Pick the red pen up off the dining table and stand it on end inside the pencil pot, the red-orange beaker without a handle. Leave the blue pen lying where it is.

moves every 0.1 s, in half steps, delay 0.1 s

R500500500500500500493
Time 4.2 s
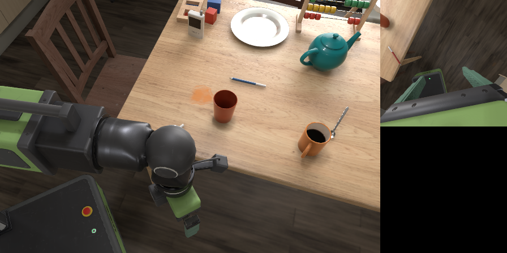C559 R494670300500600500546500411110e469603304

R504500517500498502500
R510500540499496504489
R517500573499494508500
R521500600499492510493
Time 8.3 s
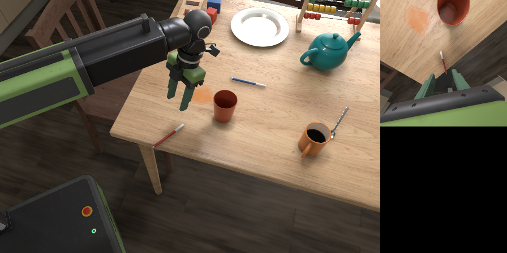C559 R490699389477596481565500424050e483633390

R500568500e498556500
R500566500e500556500
R500568500e500556500
R500568500e498556500
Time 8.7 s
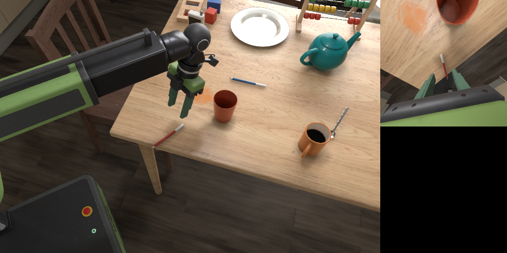C559 R490709389478596481565500424050e483643390

R500566500e500556500
R500566500e500556500
R500566500e500556500
R500566500e500556500
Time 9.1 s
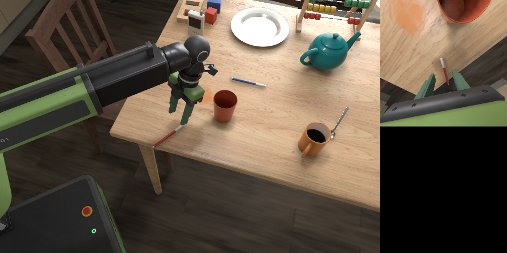C559 R490719389477596481565500424050e483653390

R500562500e502556502
R500554500e505556505
R502542500e505544505
R500528500e503528505
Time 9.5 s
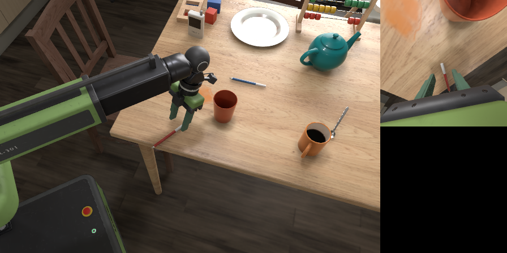C559 R490728389477595480565500424050e483663391

R500512500
hold
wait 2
R500504500
R500514500e500514500
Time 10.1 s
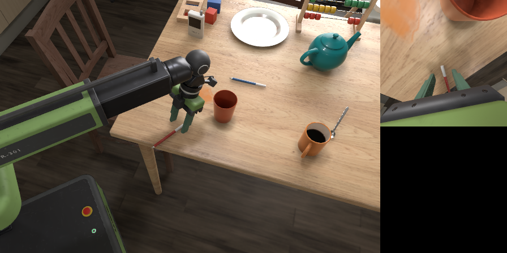C559 R490731389476595480565500424050e483667391

R500522500e500522500
R500522500e500522502
hold
hold
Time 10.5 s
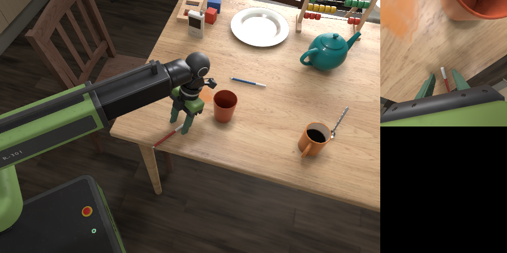C559 R490734389476595480565500424050e483670391

hold
hold
R500500500500500500460
R500500500500500500460
R500500500500500500460
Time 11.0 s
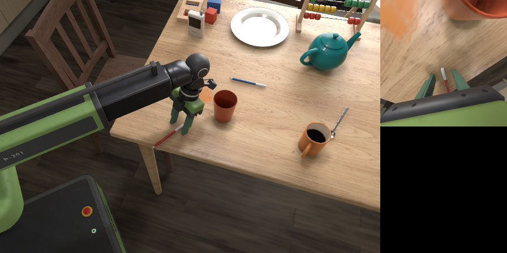C559 R490734389476595480565500424043e483670391

R500500500500500500471
hold
hold
hold
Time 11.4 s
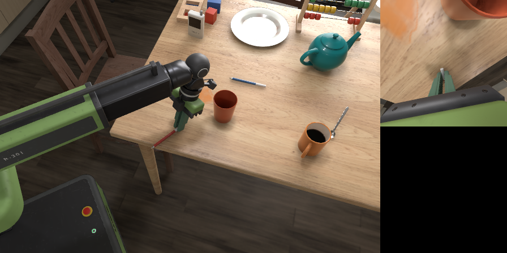C559 R490734389477595480565500424009e483670391

hold
R500500500491500493500
R502498500482500485500
R502494500473500476500
R502488500468500471500
R504482501467502467500
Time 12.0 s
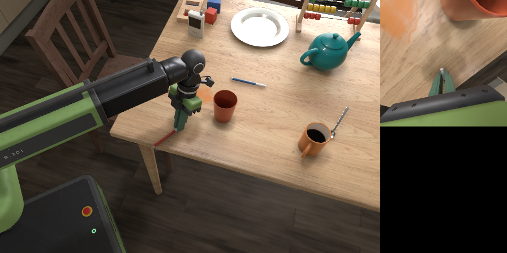C559 R490734389483595472565490424009e479670395

R504474501467502465500
R508470501469502463500
R508464501471504463500
R512460504473504462500
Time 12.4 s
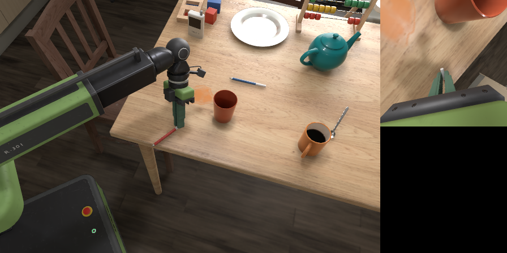C559 R491730389501589455559463428009e469670405

R512456504476506460500
R513454506478506456500
R515454506483508455500
R519454509487508454500
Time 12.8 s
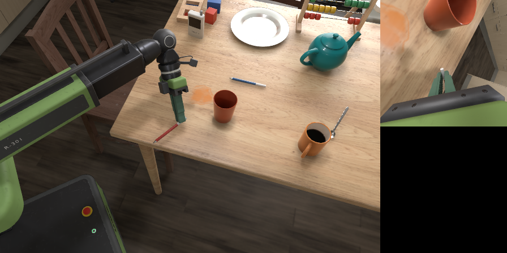C559 R493723390520579442545440434009e460670413

R521454507491510454500
R521454509495508453500
R523454510497508453500
R523452511499508453500
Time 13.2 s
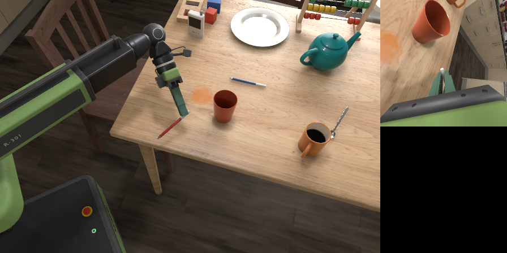C559 R496716391536567436523427436009e453670417

R525452512501508454500
R526450512503508452500
R526450512505506452500
R528448512507506453500
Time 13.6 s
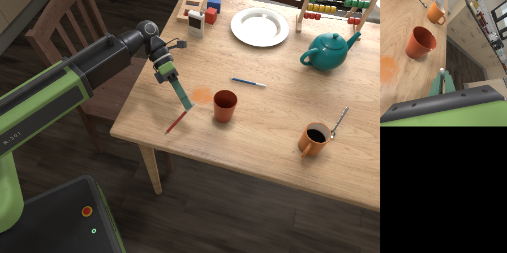C559 R500708393550556434499424435009e449670420

R528448512507506453500
R530446513509506453500
R532446515509504453500
R534446515511504453500
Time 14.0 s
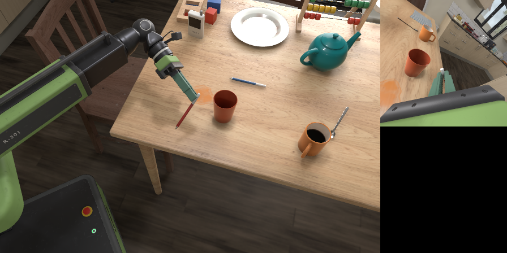C559 R505699395561543434476430433009e446670422

R534446515513504453500
R534448517513504453500
R534448517515502456500
R536450518517502456500
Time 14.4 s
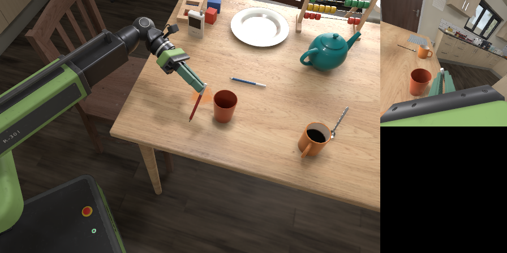C559 R511690398569530434456445429009e447670424

R538454518519502456500
R539458520523502457500
R539464522524500459500
R537472522528500462500
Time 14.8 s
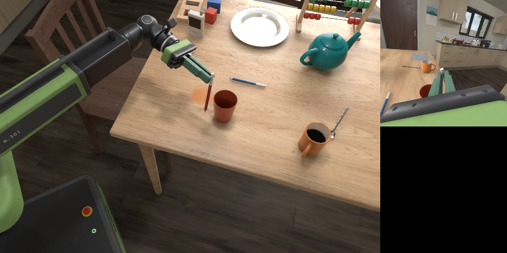C559 R517683401575518436443466425009e450670426

R537480522530500464500
R532488517527500472500
R524492514521500479500
R513496508514500488500
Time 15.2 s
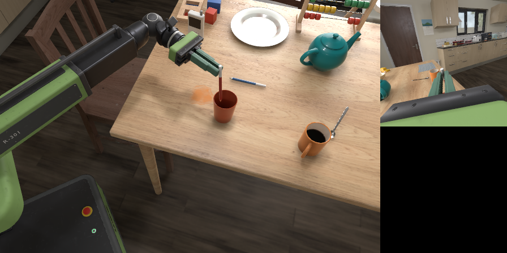C559 R523679405577512438439492422009e454670428

hold
R502500500
hold
hold
R507526495507500509500
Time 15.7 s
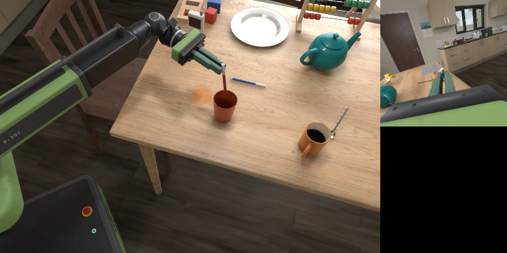C559 R525678406578512439438500421009e455670429

R514552490513500518500
R521576483520500527500
R523590481524500532500
R525594482527500532500
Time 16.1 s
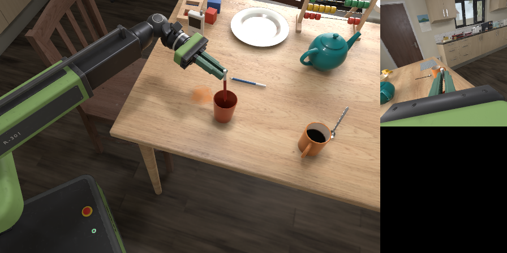C559 R527685404577522440438500421009e458670427

R525594480527500532500
R523582483524500530500
R520570485520498527500
R514552490515500520500
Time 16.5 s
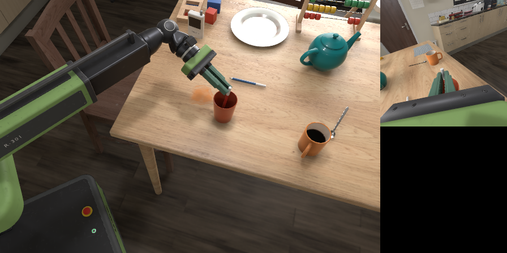C559 R531700401571544444438500421009e465670421

R509538491512500514500
R505522497
R502510498503500505500
hold
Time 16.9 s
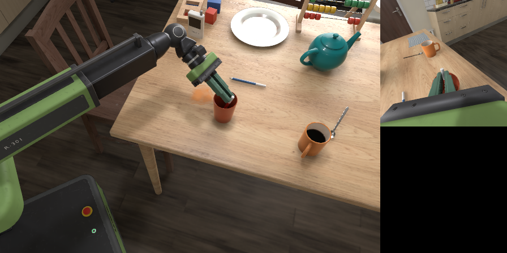C559 R533707399566555448438500421009e469671418

hold
hold
hold
R500500500500500500522
hold
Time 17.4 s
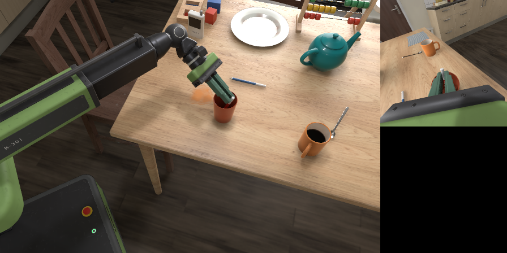C559 R533708399565556449438500421009e470670418

hold
hold
hold
hold
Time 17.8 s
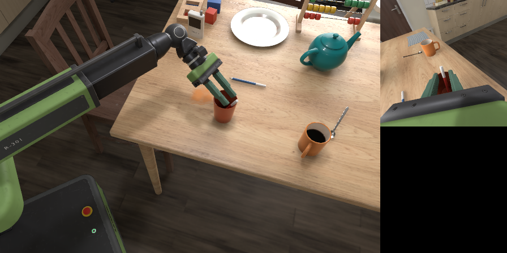C559 R533708399565556449438500421031e470670418

R498490502497500495500
R493474507492500489500
R484454514487500482500
R472432524480500475500
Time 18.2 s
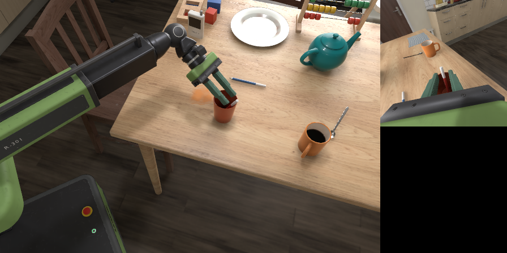C559 R533706399566554448438500421031e469670419

R459418532476500468540
R450408539473500466540
R445410540475500468540
R450422539478500472540
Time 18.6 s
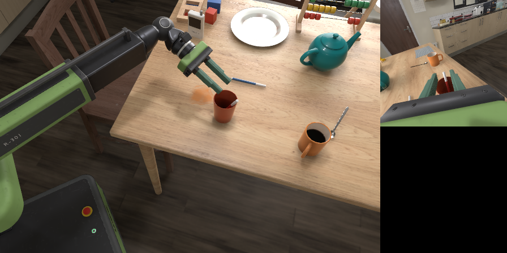C559 R527694404574536442438500421045e459670425

R461442531485500480540
R477466517490500488537
hold
hold
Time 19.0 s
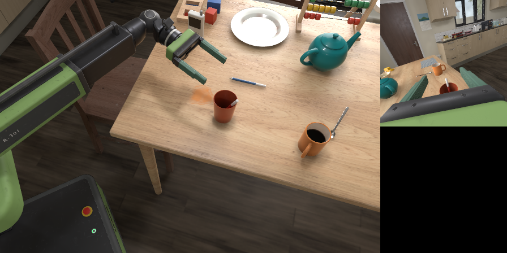C559 R520684410577520440439500421102e451670432

hold
hold
hold
hold
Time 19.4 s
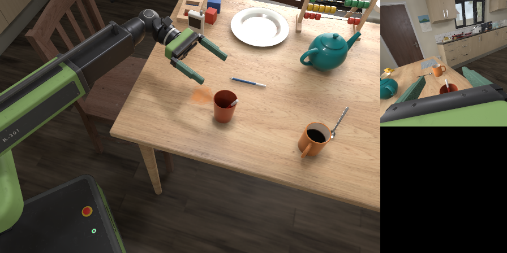C559 R519683410577519440438500421110e451670432

hold
hold
hold
hold
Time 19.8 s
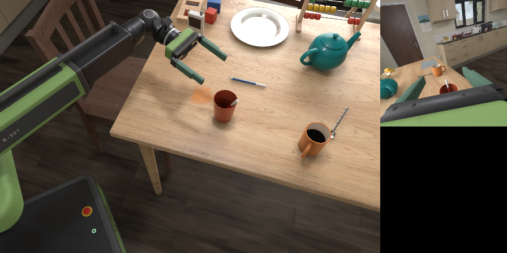C559 R519683410577519439438500421110e451670432

done
